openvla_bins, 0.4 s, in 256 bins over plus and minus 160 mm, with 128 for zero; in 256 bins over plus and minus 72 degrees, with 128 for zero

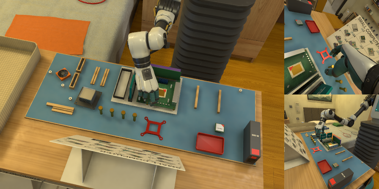R 28 1 1168, -5 55 83, 35 79 -50, 56, tips 15 11 125, 23 82 126, 7 82 125, -10 40 66, -22 39 60. Base. Camera 1113, 5 -55 -83

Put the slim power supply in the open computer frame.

136 138 125 130 112 103 147 128 128 128 128 128 128 128 128 128 128 128 128 128 128 128 128 128 128
